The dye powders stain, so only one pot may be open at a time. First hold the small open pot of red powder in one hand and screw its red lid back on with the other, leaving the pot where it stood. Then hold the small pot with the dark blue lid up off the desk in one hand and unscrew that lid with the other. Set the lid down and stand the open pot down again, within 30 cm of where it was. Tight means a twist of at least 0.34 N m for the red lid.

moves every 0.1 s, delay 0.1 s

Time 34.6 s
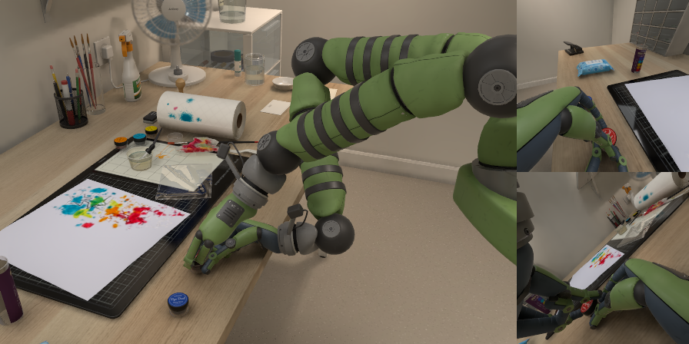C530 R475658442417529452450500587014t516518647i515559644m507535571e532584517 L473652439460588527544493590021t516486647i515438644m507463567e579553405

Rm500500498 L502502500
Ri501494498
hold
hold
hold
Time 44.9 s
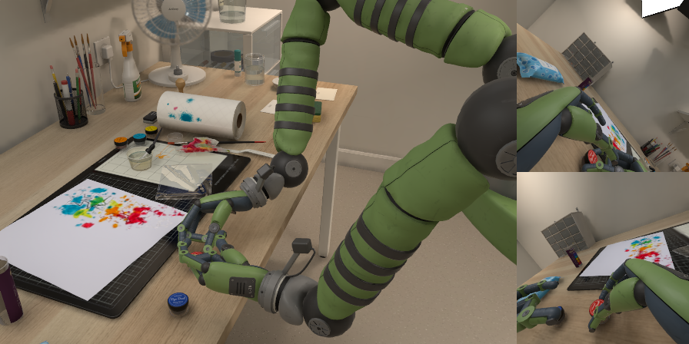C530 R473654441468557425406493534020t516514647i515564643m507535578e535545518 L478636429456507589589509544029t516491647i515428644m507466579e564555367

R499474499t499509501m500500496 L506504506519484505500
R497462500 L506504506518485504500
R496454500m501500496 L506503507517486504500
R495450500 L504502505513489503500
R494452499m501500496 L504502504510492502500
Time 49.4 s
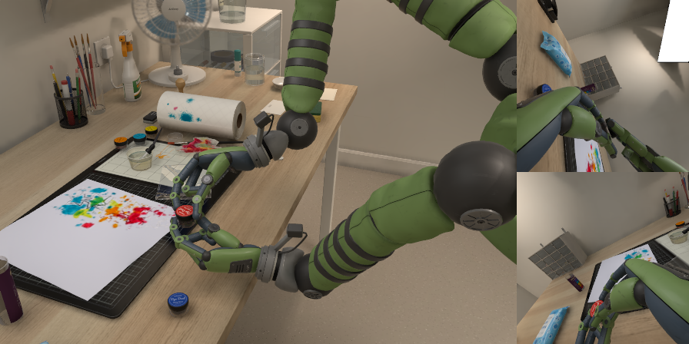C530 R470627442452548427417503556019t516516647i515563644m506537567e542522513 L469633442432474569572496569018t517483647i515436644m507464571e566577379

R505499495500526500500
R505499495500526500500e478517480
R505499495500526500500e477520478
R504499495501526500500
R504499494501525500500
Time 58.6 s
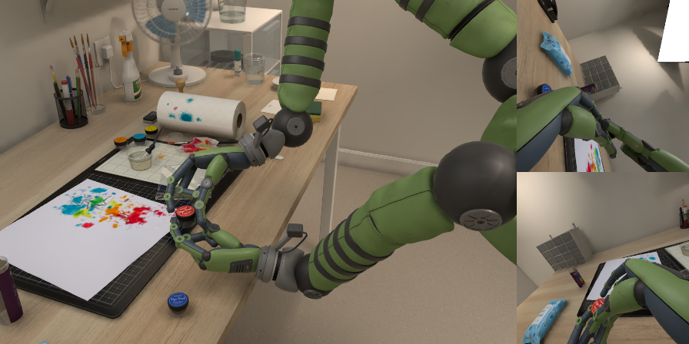C530 R469628441462557427409493542031t516508646i515573644m507535579e542519510 L469633442432474569572496569018t516483647i515436644m506463567e566577379

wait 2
Rt498501500
hold
Rt498505501i500494500m500499502
hold
Rt499505500i500494500
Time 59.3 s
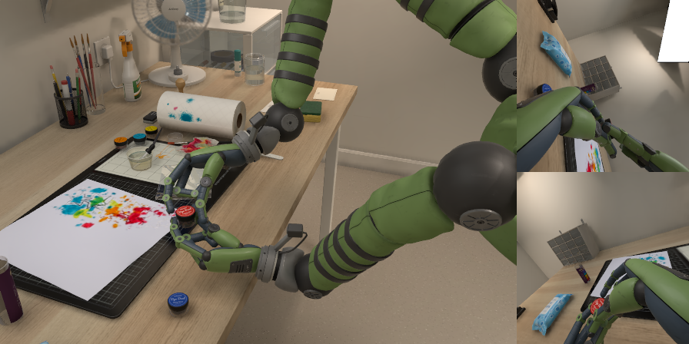C530 R469628441468557424406493534031t516508646i515573644m507535579e543520512 L469633442432474569572496569018t516483647i515436644m506463567e566577379

Ri500494500
Rt499503500i500499500
Rt499505500
R502499499500504500500
R503498498500512500500
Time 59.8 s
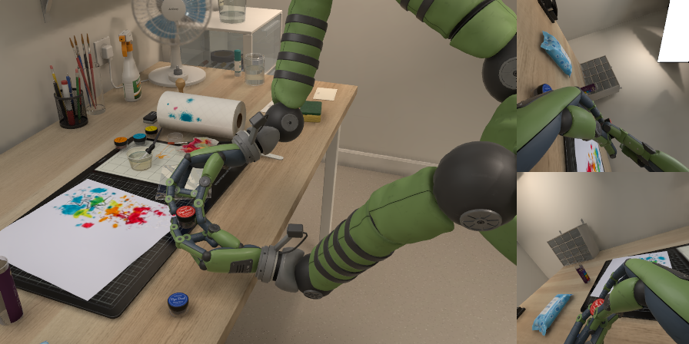C530 R469628441468557424406493535024t516512646i515567644m507535579e543520512 L469633442432474569572496569018t516483647i515436644m506463567e566577379

R504498496500520500500t498501500i500496499
R505499496500524500500t499505501i501491498m500498499
R505500496500525500500t499511501i501488496m500499496
R505500497500525500500t499514501i501489496m500500496
R505500496501526500500m500500496
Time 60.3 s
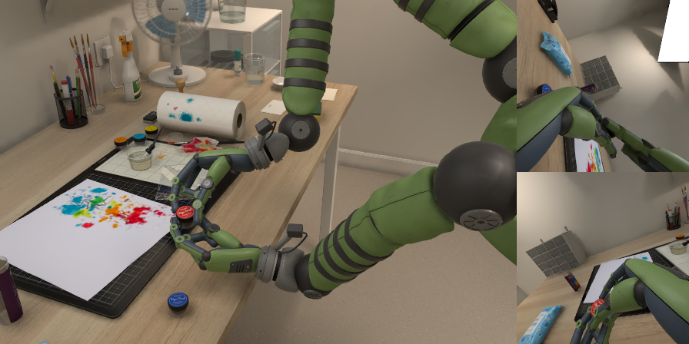C530 R469628441451557434418494556021t516513647i515564644m506535578e539519506 L469633442432474569572496569018t516483647i515436644m506463567e566577379

R504499496501526500500i501490497m500500496
R504500496501526500500m500500496
R503500496501525500500t500512501m501500496
R503500495500525500500e479518476
R503499495500526500500m501500496e480520476
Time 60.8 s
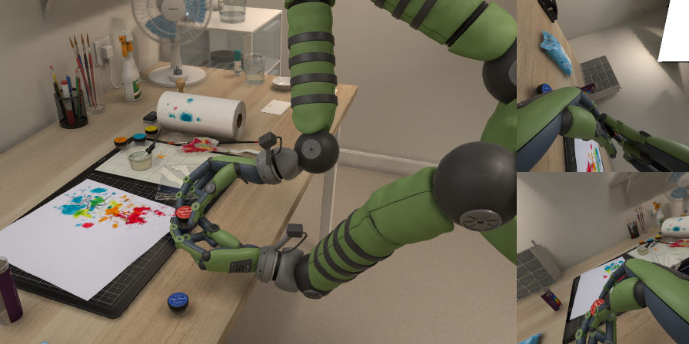C530 R470628440430557456443494582020t516515647i516564643m506536574e531523495 L469633442432474569572496569018t516483647i515436644m506463567e566577379

R503499495500526500500
R502499495501526500500
R501499495501525500500m500500496
R501499494501525500500
R501500495500521500500t500506501i500495499m500500498
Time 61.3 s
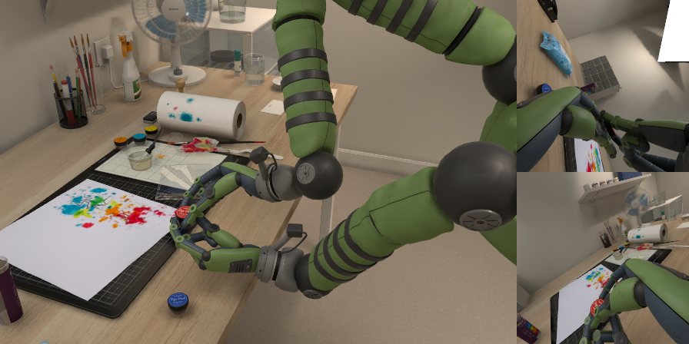C530 R470628440419557484477493597020t516515647i516564643m507536572e524530485 L469633442432474569572496569018t516483647i515436645m506463567e566577379

Rt501500500i500500501m500500502
R501499499500506500500t500499500i500501500
R501499500t500498500i500501500
Rt499498500i500502499
Rt499497500i500503500
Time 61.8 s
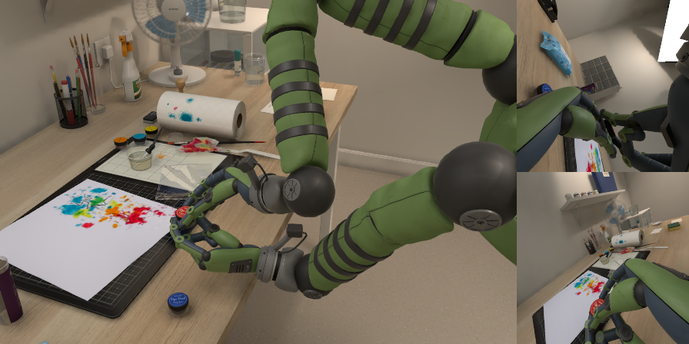C530 R470628440418557500495494600023t517513647i515566644m506536572e521534479 L469633442432474569572496569018t516483647i515436645m506463567e566577379

Rt499494499i500507500m500498503
Rt499494499m500498505
Rt499497499m500498505
Rt499501500m500498505
R501499500500496500500t499502500m500499505
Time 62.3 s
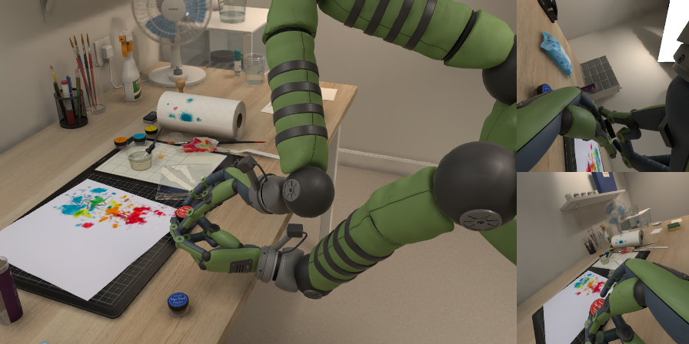C530 R470629440418557500495493600032t516507646i515573644m506535575e520535479 L469633442432474569572496569018t516483647i515436645m506463567e566577379

R501499502500488500500
R501498504500481501500e510487521
R501498505500476501500e514483526
R501499505500475500500e516482528
R501499504500474500500e517482527
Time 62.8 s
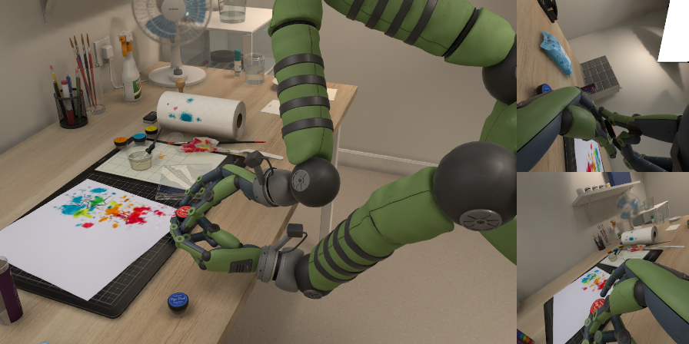C530 R469628440419557486478493597031t516507646i515573644m506534579e523531484 L469633442432474569572496569018t516483647i515436645m506463567e566577379

R500499504500475500500e518483527
R500498505500475500500e519484527
R499499505500475500500
R500499504500474500500
R499499504500474500500
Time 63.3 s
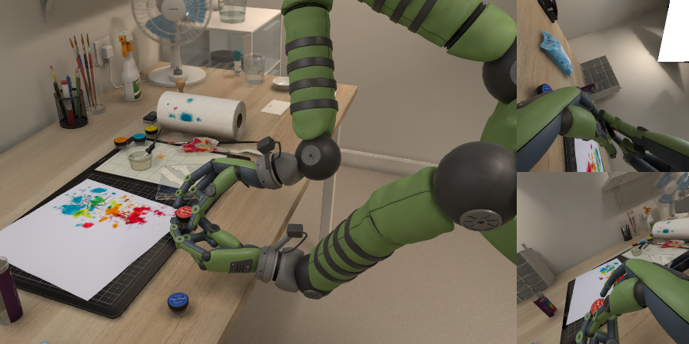C530 R469629440428557460448493585031t516508646i515573644m506534579e531524495 L469633442432474569572496569018t516483647i515436645m506463567e566577379

R499498504500475500500
R498498504500475500500
R498498503500475500500
R498499503500474501500 Lt500493500
R497498503500474501500
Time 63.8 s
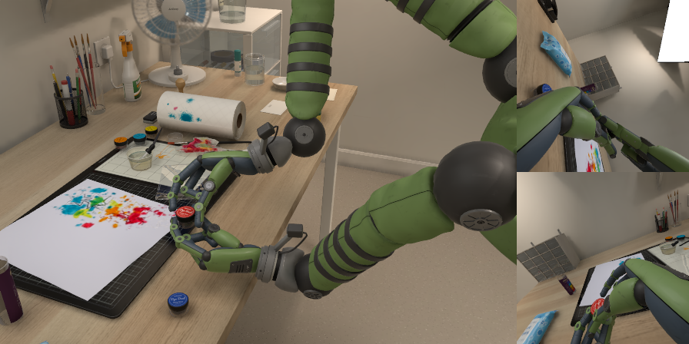C530 R469629441450557436419493558031t516508646i515573644m506534579e539519505 L469633442432474569572496569018t516483647i515436645m506463567e566577379

R498499503500479500500
R499499502500487500500
hold
hold
L501498499
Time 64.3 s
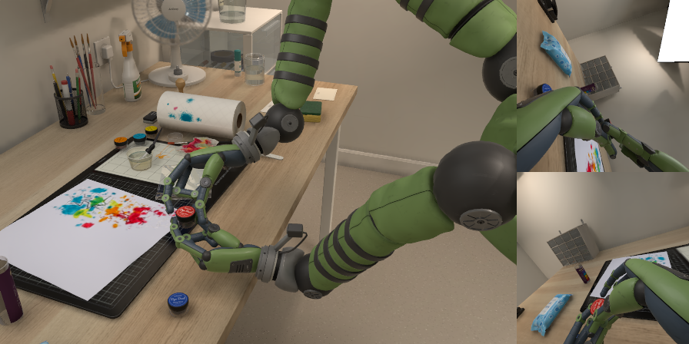C530 R469629441468557425406493534031t516508646i515573644m506534579e543520512 L469633442432474569572496569019t516484647i515436645m506463567e566577379

Rt498501500
Rt498502500i500497500
Rt499505500i500495500
Ri500495500
R501498499500500500500t499505500i500495500
Rt498505500i500495500
Rt498505500i500495500
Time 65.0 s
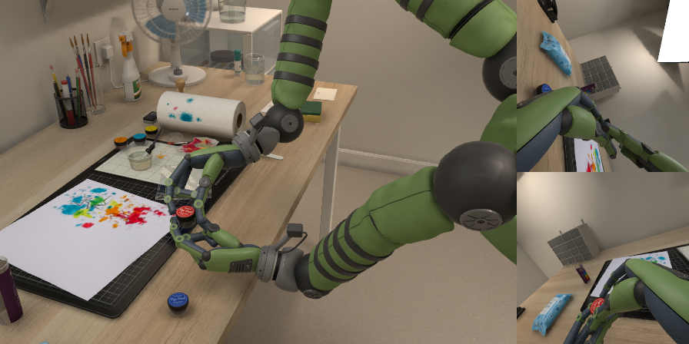C530 R469629441468557425406493534026t517511646i515568644m506534579e543520512 L469633442432474569572496569019t516484647i515436645m506463567e566577379

R502499499500501500500t498501500i500499500
R503499499499508500500t499505500i500495498m500499500
R504499498499516499500t499510501i501490497m500499496
R505499497499522499500t499513501i501488496m501500496
R505499496499525499500m501500496
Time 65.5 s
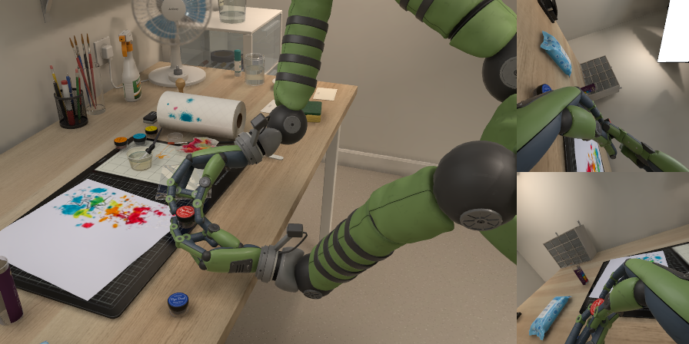C530 R469628441463557426409494541021t516514646i515565644m506535579e542519510 L469633442432474569572496569019t516484647i515436645m506463567e566577379

R505499497499526499500t500513501i501488496m501500496 Li501510497
R504499496499526499500
R504499496499526499500m500500496
R504499496499525499500m500500496
R504499496499525499500
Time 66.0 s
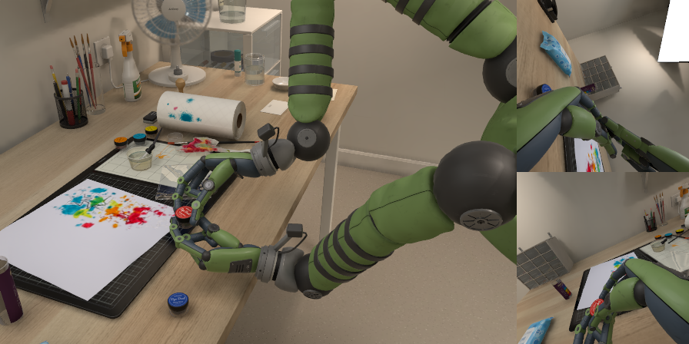C530 R469628441440556443429496571019t516516647i516564643m507536576e536520501 L469633442432474569572496569019t517483647i515435645m506463567e566577379

R503499495499525500500m500500496 Li501511496
R503499495499526500500e480518476
R503499494499526500500e480520476
R503499494499526500500t501511501m501500496
R502498494499526500500
